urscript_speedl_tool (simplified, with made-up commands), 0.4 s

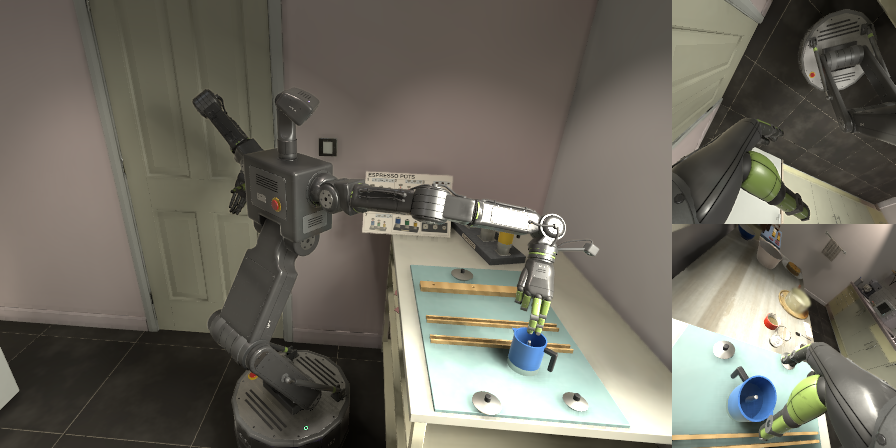R 506 608 786, 0 100 1, -42 1 -91, 94, tips 15 -9 124, 23 98 127, 6 102 126, -10 40 66, -22 40 59. L -417 623 1545, -37 30 -88, 3 -94 -33, 96, tips 15 12 123, 21 -106 124, 4 -106 125, -13 -107 122, -28 -104 102. Base. Camera 785, 1 42 91, 100 -2 0

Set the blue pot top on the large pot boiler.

right: speedl(in_tool([0.006, -0.014, 0.075, 0.00, 0.00, 0.00]), a=5)
right: rq_move(5)
right: set_thumb([0.000, 0.000, 0.000])
right: set_index([0.000, 0.000, 0.000])
right: set_middle([0.000, 0.000, 0.000])
right: set_ring([0.000, 0.000, 0.000])
right: set_little([0.000, 0.000, 0.000])
left: speedl(in_tool([0.001, 0.000, -0.001, 0.00, 0.00, 0.00]), a=5)
left: rq_move(0)
left: set_thumb([0.000, 0.000, 0.000])
left: set_index([0.000, 0.000, 0.000])
left: set_middle([0.000, 0.000, 0.000])
left: set_ring([0.000, 0.000, 0.000])
left: set_little([0.000, 0.000, 0.000])
set_base([0.000, 0.000, 0.000])
